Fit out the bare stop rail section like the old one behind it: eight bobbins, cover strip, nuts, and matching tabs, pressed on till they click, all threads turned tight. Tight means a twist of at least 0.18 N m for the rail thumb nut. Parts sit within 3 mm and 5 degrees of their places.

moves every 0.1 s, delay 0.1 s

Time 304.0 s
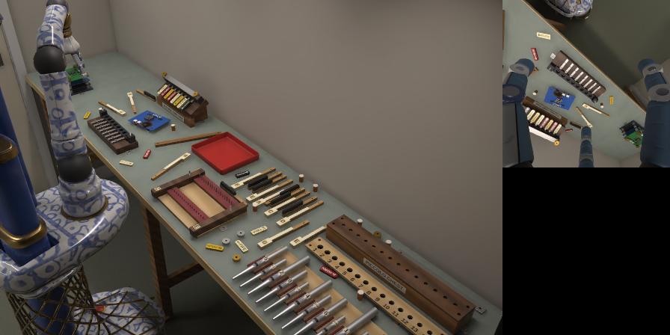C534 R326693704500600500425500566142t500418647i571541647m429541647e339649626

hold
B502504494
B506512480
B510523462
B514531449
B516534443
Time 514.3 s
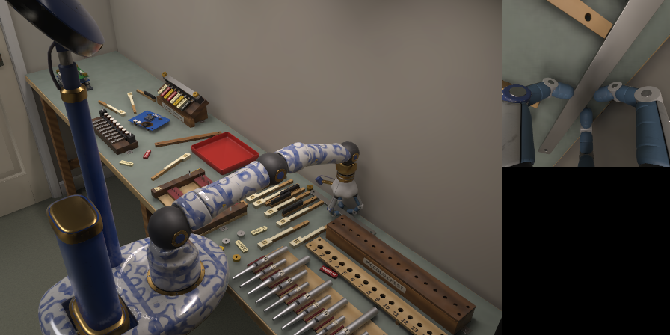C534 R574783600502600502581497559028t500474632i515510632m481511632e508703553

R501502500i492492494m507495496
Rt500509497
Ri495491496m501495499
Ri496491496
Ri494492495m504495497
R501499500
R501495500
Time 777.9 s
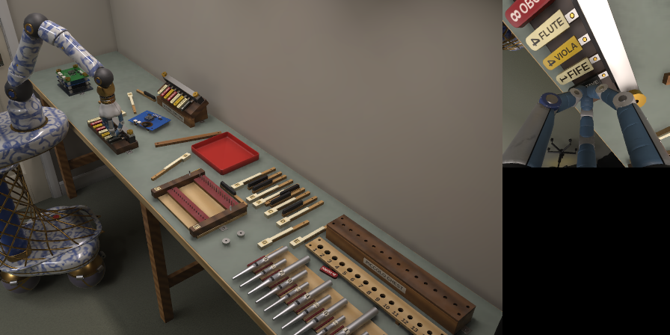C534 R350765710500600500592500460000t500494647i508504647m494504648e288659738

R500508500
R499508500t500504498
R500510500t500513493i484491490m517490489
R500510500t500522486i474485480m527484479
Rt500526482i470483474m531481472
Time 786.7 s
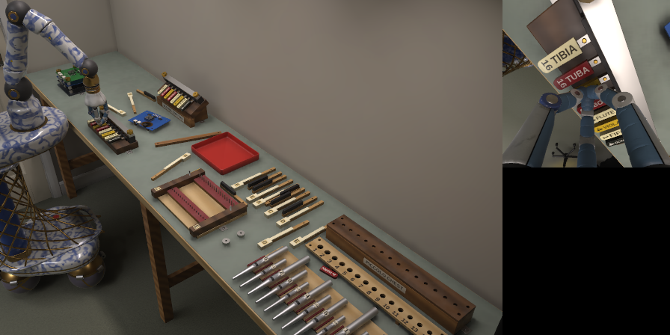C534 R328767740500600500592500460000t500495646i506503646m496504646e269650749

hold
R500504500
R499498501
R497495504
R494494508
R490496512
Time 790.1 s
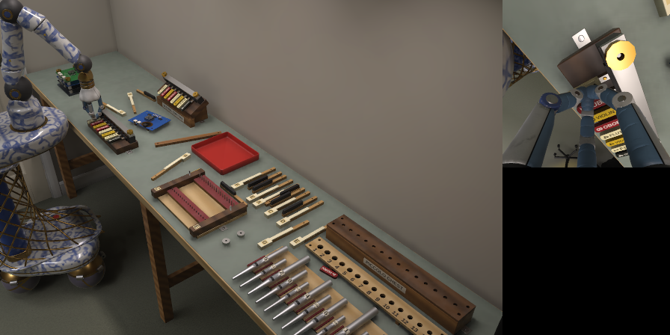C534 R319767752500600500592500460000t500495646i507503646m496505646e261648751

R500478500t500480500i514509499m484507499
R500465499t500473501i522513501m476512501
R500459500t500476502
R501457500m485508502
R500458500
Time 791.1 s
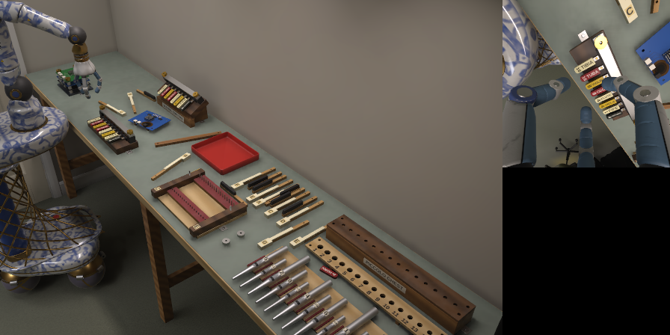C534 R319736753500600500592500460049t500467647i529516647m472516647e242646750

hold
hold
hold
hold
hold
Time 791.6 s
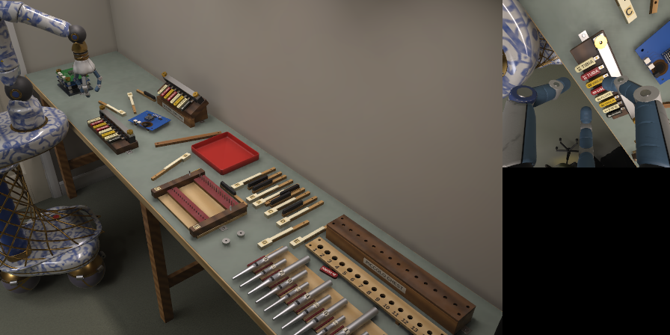C534 R319735753500600500592500460050t500467647i529516647m472516647e242646750

hold
hold
hold
hold
hold
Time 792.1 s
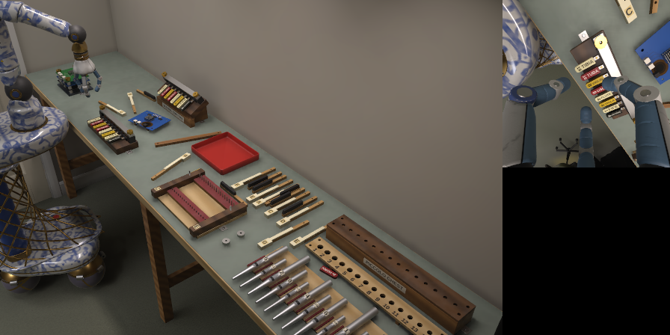C534 R319735753500600500592500460050t500467647i529516647m472516647e242646750

done
